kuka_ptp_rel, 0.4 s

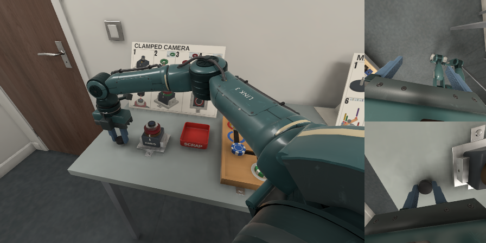R joints 93 21 -103 66 97 -81 95, 571 -129 871, 0 -1 -100, -77 -64 1, 34. L joints -7 116 22 112 119 -93 29, 356 374 1073, 0 0 -100, 0 -100 0, 110. Torso joints 341. Base. Head -37 38. Camera 98 -52 1281, 62 -48 -62, -61 -79 0

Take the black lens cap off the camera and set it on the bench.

R: PTP_REL {A1 -0.72, A2 0.03, A3 -0.16, A4 0.02, A5 -0.50, A6 0.68, A7 0.21}
R: GRIP(55.9)
